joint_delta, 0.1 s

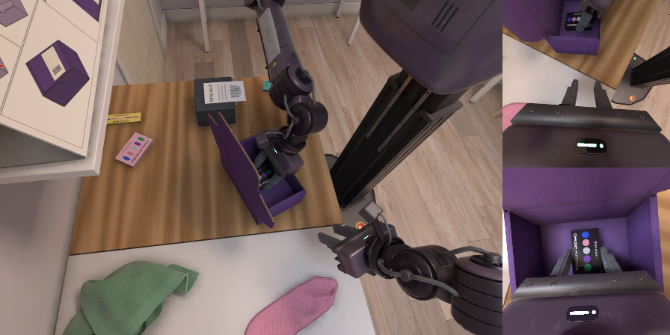R joints 24 31 -78 110 -16 -78 94, 357 -14 25, 45 1 -89, 3 -100 0, 55. L joints -17 75 -17 124 -47 -1 24, 312 198 95, 10 -57 -82, -99 -6 -9, 30. Torso joints 792. Base. Camera 548 241 668, -24 -40 -88, -89 46 4

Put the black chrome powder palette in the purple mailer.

R492500510499494502496514 L500501500501500500501500 B500500500
